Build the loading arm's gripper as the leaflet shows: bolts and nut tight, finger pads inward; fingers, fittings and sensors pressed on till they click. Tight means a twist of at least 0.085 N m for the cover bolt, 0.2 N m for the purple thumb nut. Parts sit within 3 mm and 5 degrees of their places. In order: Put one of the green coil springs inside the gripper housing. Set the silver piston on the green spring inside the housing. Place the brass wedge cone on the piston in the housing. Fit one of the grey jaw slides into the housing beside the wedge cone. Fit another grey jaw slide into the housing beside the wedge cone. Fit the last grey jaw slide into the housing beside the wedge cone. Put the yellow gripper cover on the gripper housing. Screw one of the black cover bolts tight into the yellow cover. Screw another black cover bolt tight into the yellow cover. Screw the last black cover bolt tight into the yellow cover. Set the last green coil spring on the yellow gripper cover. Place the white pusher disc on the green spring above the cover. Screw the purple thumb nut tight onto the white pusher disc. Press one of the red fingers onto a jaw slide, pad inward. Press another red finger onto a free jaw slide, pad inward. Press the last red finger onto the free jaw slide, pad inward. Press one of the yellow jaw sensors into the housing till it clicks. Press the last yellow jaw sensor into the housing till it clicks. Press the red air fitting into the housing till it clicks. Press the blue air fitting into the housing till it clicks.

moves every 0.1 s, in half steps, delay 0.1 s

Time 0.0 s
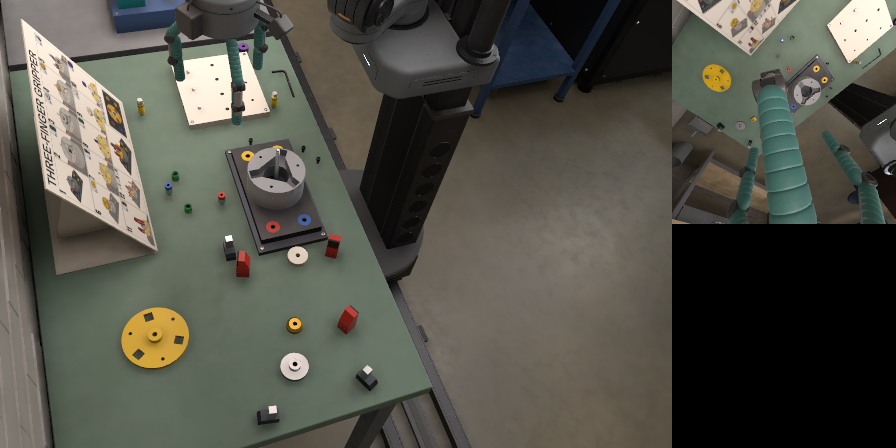C555 R478682434500600500467500594128e510633477

hold
B500503500
B500510500
B500520500
B500530500
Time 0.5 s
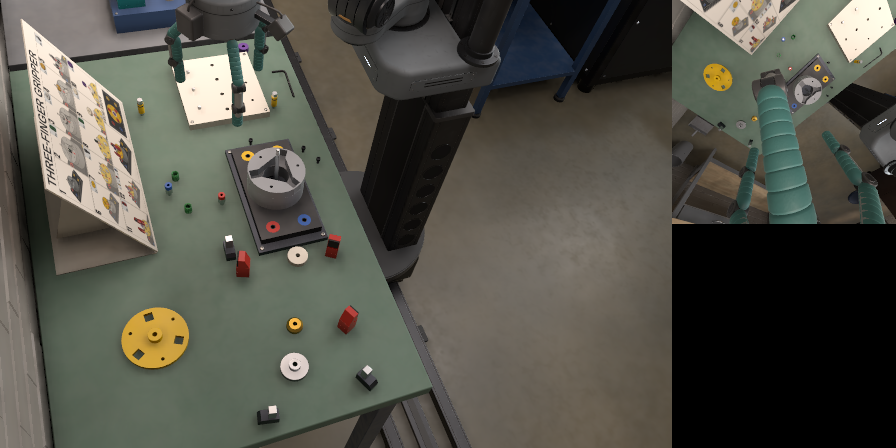C555 R478682432500600500467500594128e510633475

B500539500
B500547500
B500554500
B500560500
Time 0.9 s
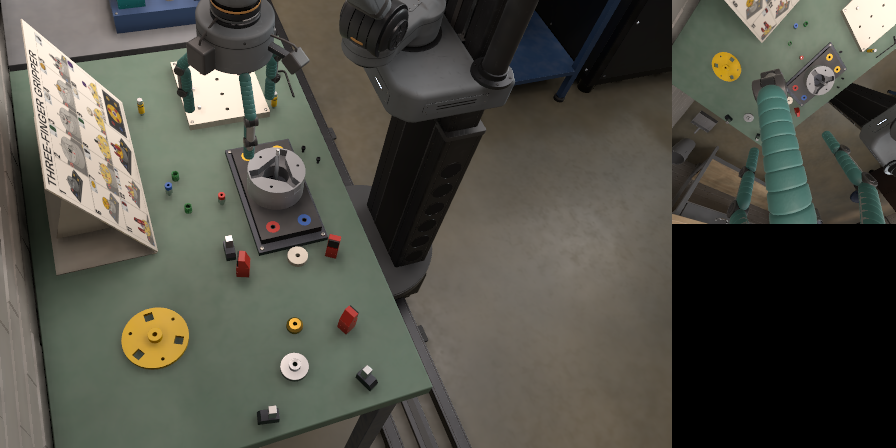C555 R484682415500600500467500594128e516633460

B500564500
B500567500
B500568501
B499569501
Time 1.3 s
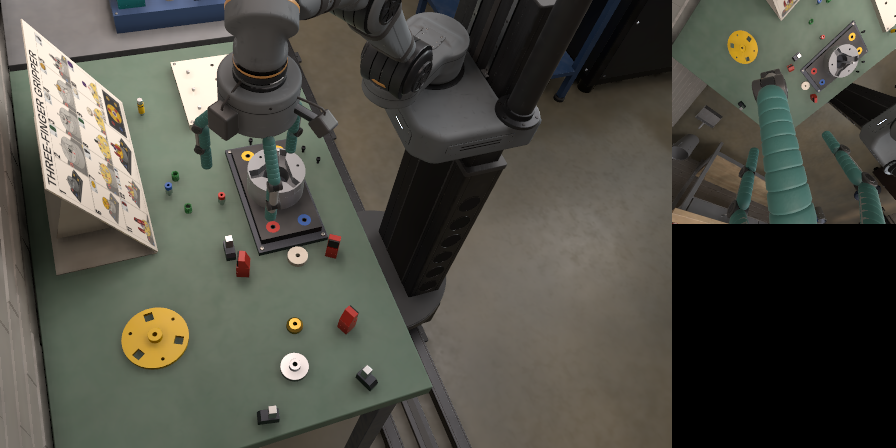C555 R494682388500600500467500594128e525633434

B499567500
B501564500
B501559500
B499553500
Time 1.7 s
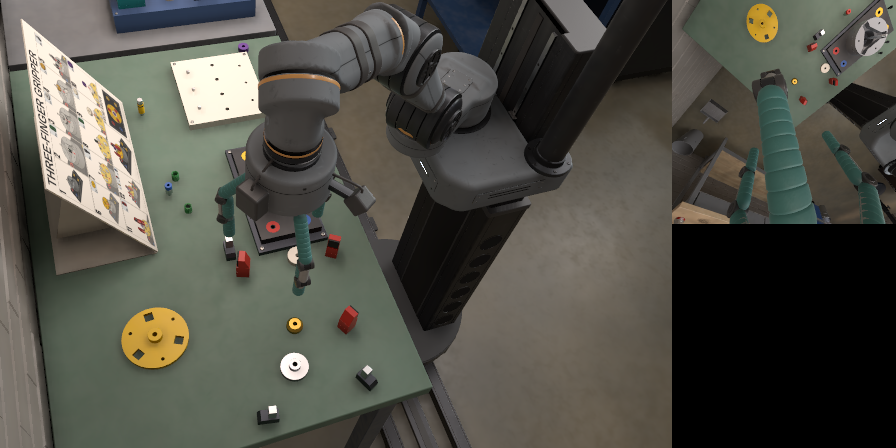C555 R505682358500600500466500594128e537633401

B499547500
B500539500
B501530500
B500520500
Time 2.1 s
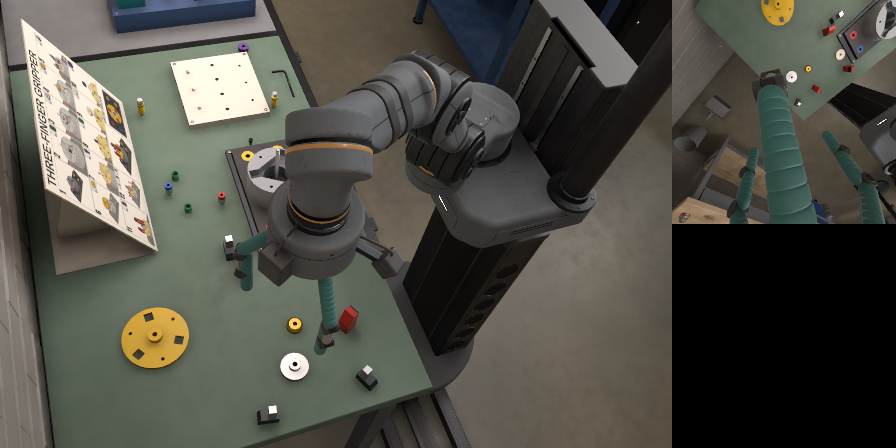C555 R511682343500600500466500594128e542633387

B499510500
hold
hold
hold
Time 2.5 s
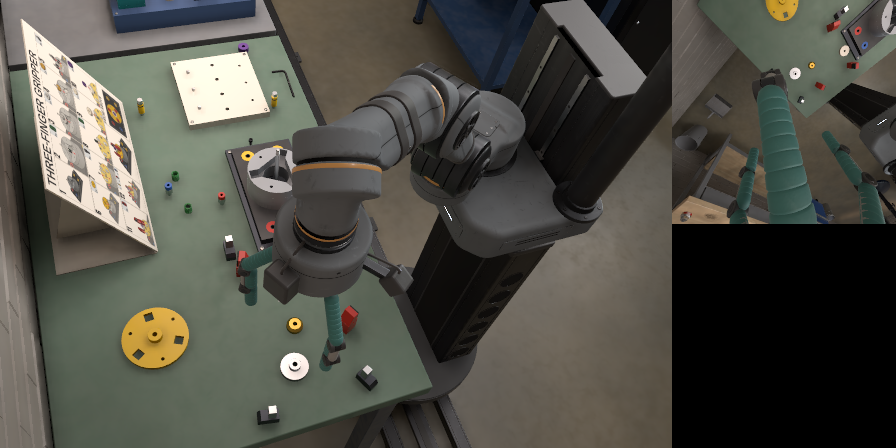C555 R513682339500600500466500594128e544633382

hold
hold
hold
hold
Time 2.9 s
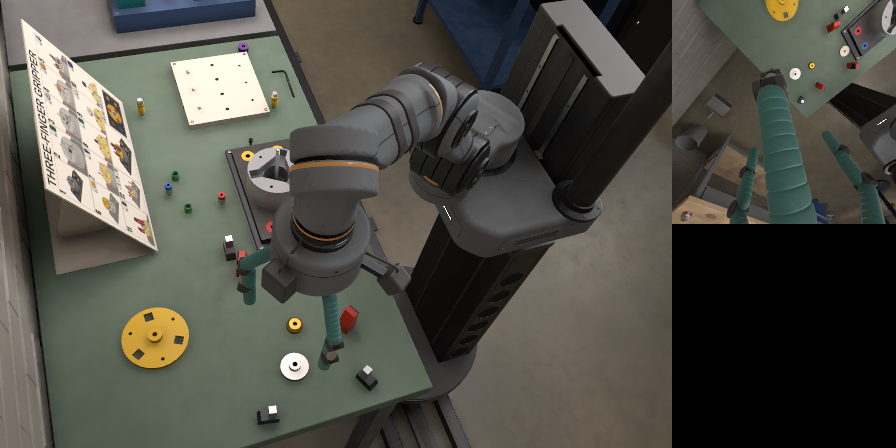C555 R512682339500600500466500594128e544633382

hold
R500506500e500506500
R500518500e500518500
R500532500e500532500
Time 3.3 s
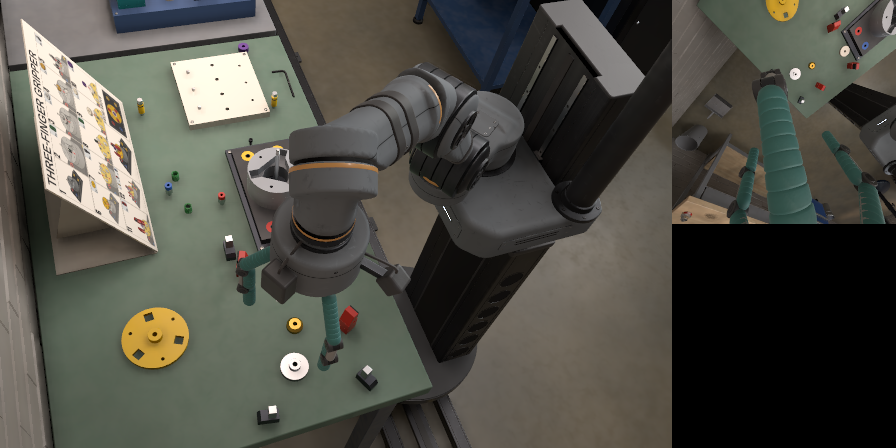C555 R512683339500600500466500594128e544633382

R500534500e500536500
R500524500e500526500
Re500510500
hold
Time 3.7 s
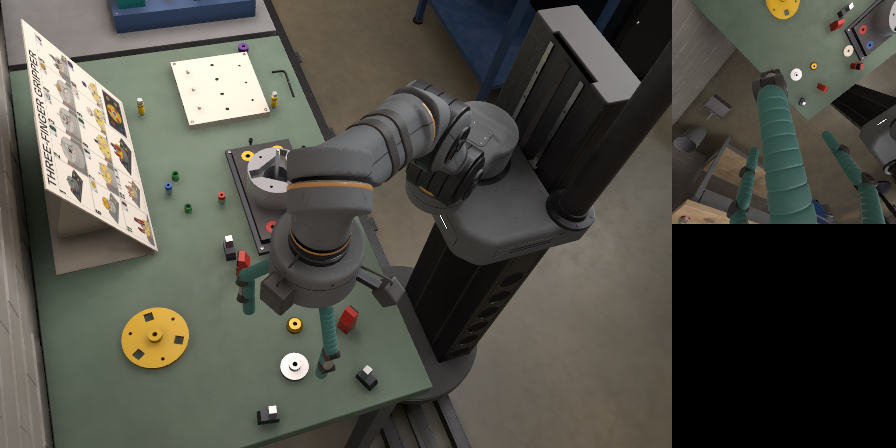C555 R512689339500600500467500594128e544639382

R500500500
hold
hold
R494510513500498500460
R484522531500496500460
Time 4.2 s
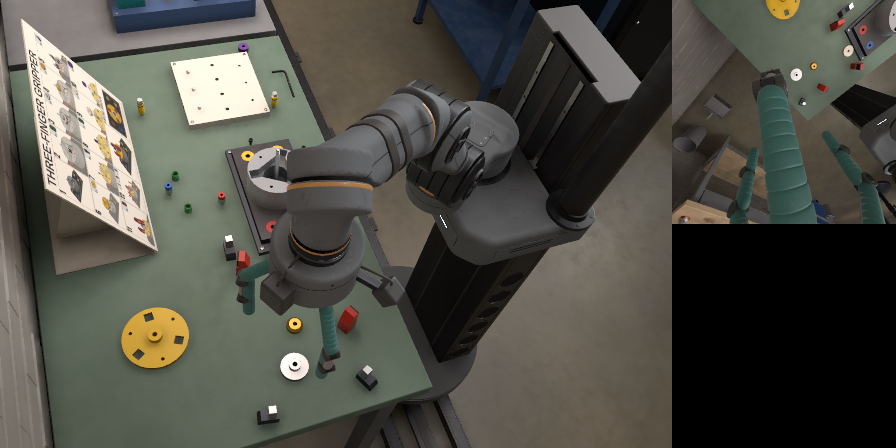C555 R512689339500600500466500594128e544639382

R471540555500492500460
R457556575500490500460
R451566589499488498460
R448570595498488501460
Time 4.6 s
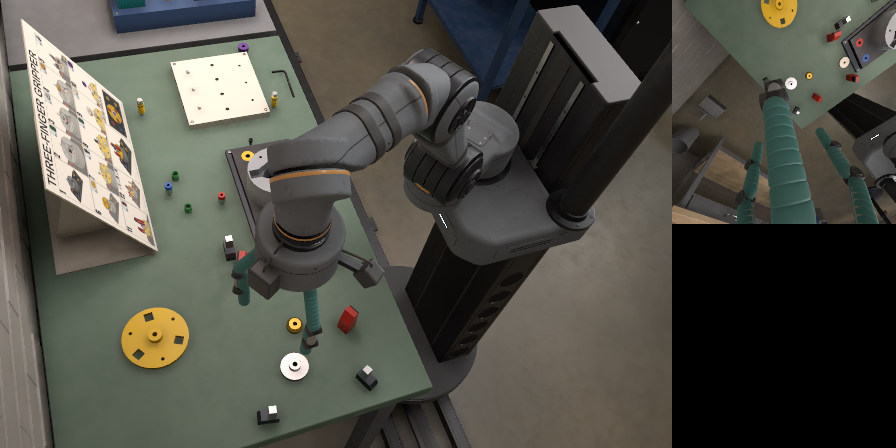C555 R506697350500600501461499592104e545634392

R447570598498488501460
R450568594500486500460
R448572595500486500460
R448572595501486502464
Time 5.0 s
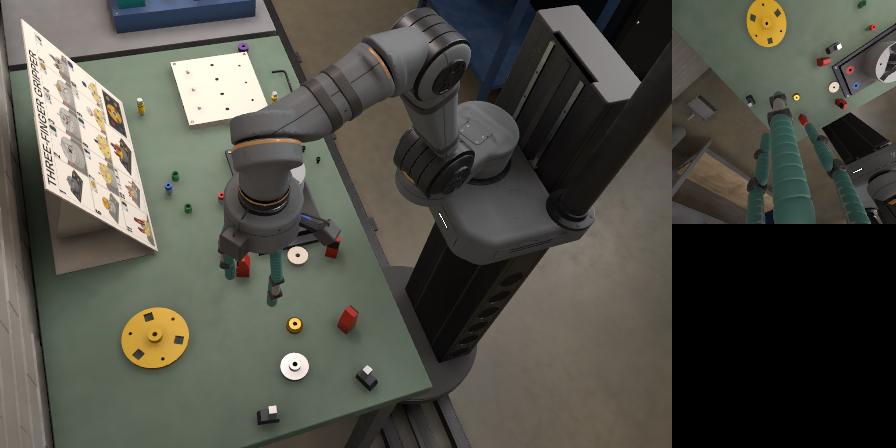C555 R496713371500600500452501588068e542631405

R449570597501486502500
R449570597500488500500
R448570595500488500500
R448572595501486502500
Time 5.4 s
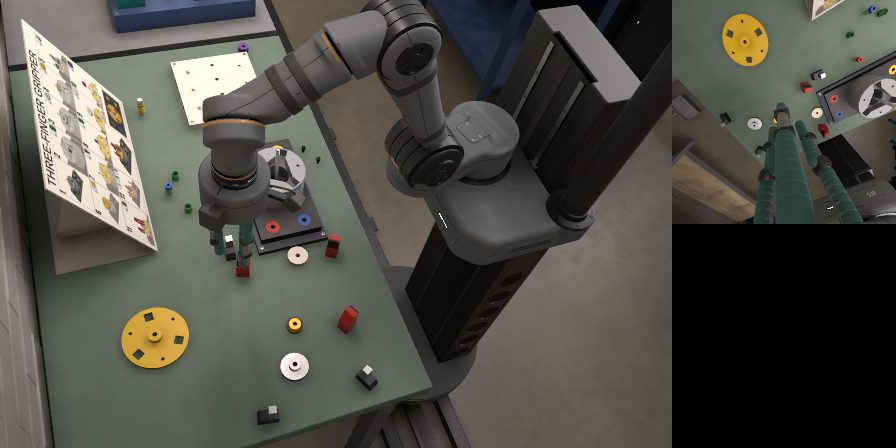C555 R485729392501600500443501582032e534632413

R448572595501486502500
R448570595501486502500
R448570595501488502500
R448570595501488502500
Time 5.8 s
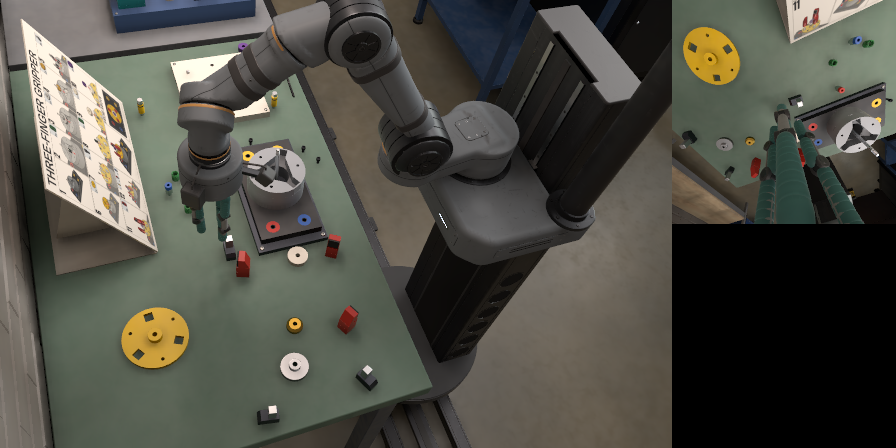C555 R472746415501600500434500575032e516638425

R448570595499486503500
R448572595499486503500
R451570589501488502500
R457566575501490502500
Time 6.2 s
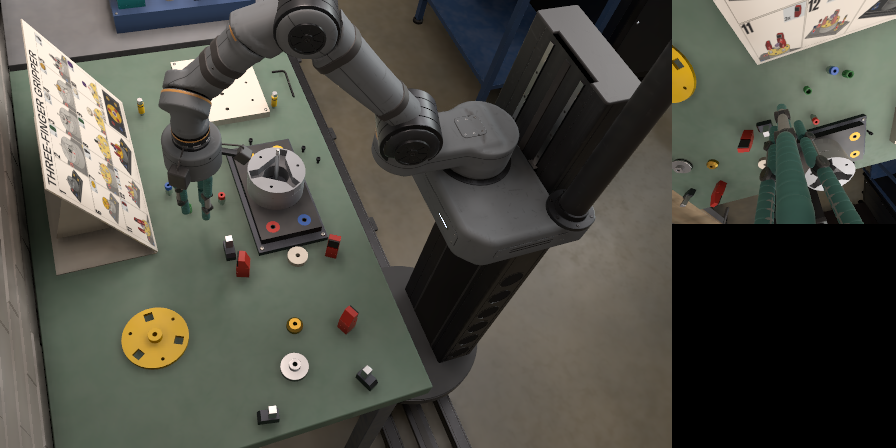C555 R463760433501600500428501569032e505646434

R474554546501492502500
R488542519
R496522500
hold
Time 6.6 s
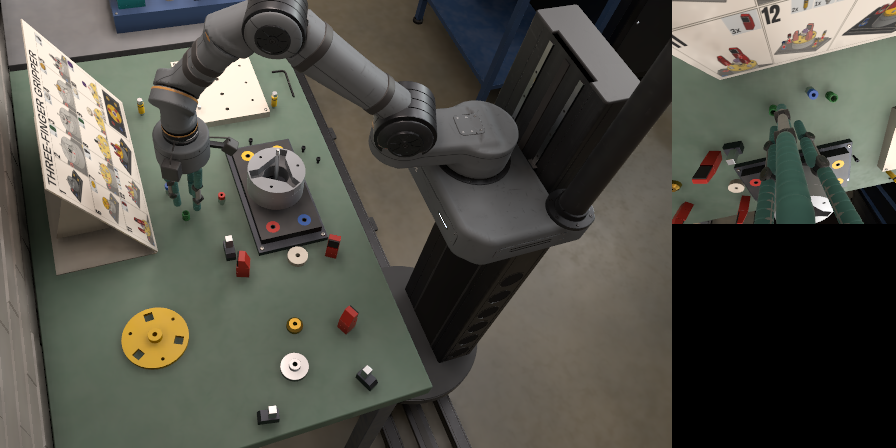C555 R457772445501600500424501565032e496655442

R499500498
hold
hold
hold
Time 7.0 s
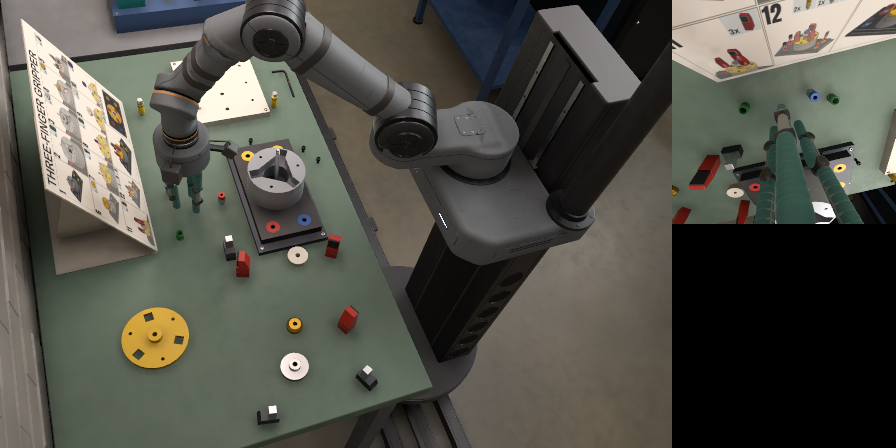C555 R457773444500600500424500565032e495655442

R499488494
R498478485
R497478460
R494486436
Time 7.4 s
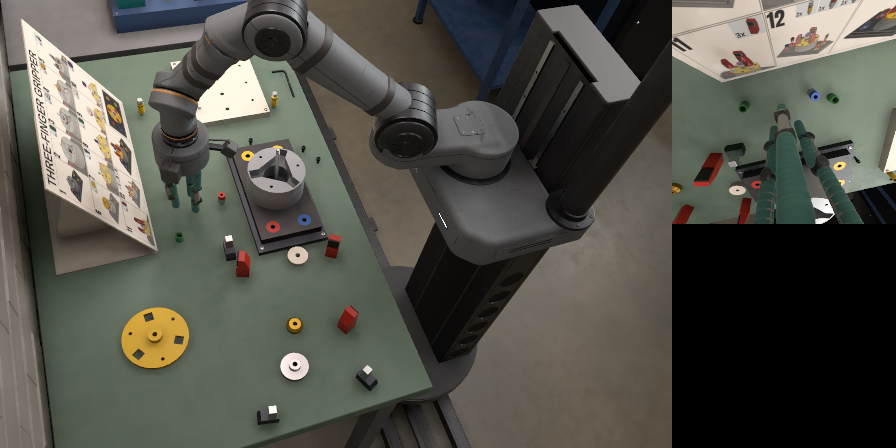C555 R457771443500600500424500565032e496654441

R490496431
R494506440
R497516464498500501500
R499522487
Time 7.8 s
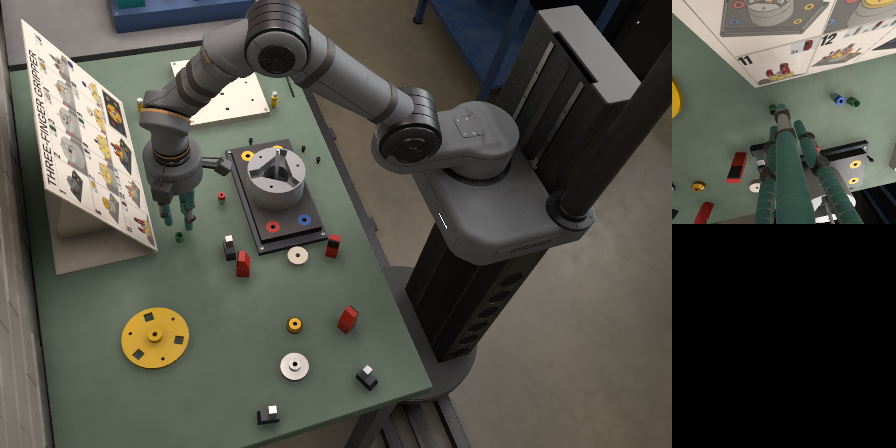C555 R455770428500600501424500565032e496656431

R499516498
hold
R500500500
hold
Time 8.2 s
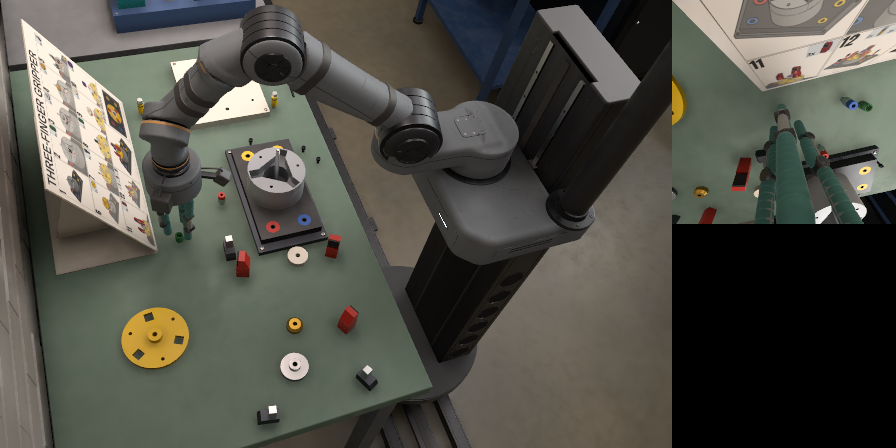C555 R455773428500600500424500565032e495657431

hold
R498500501
hold
hold
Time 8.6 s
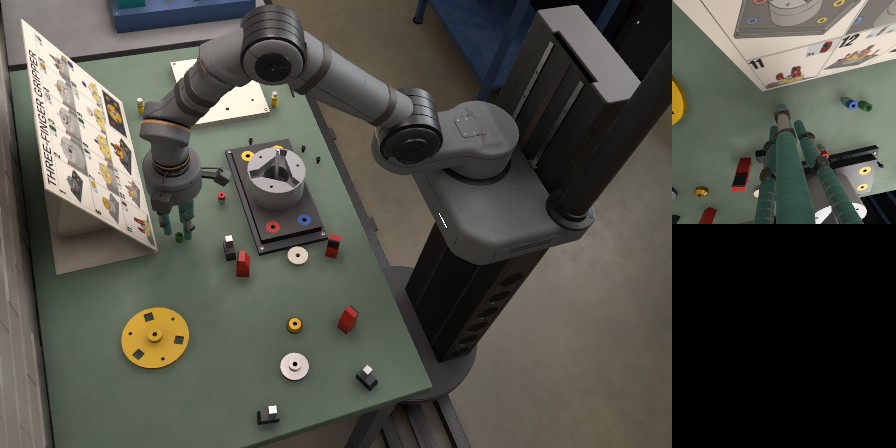C555 R455773428500600500424500565032e495657431

R496506493
R494514487
R496520490
R501522497
R500516500
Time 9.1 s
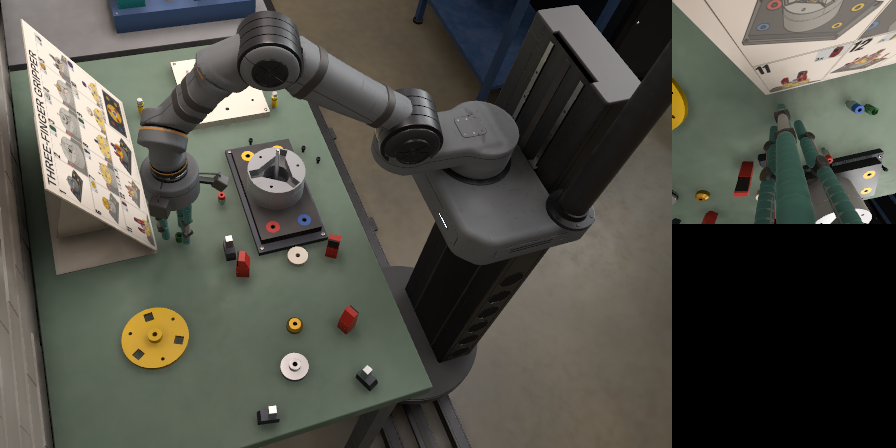C555 R454775426500600500424500565032e494659430

R500508500500500500476
hold
hold
hold
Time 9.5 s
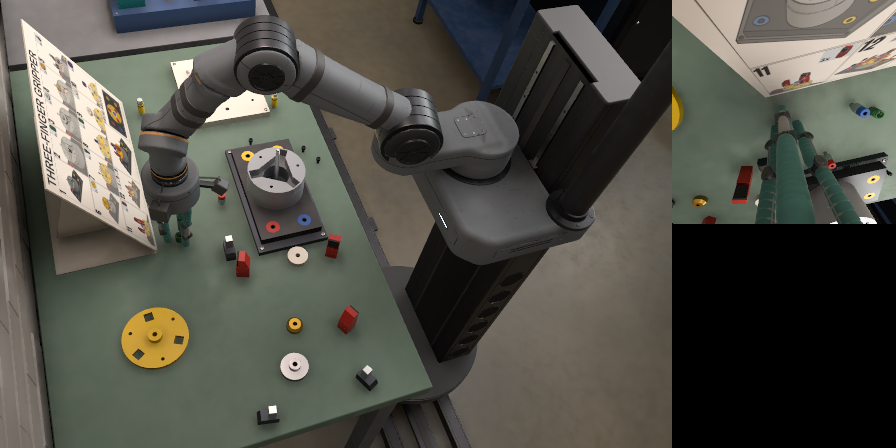C555 R454778426500600500424500565019e493660429

hold
hold
R500496500
R500484500
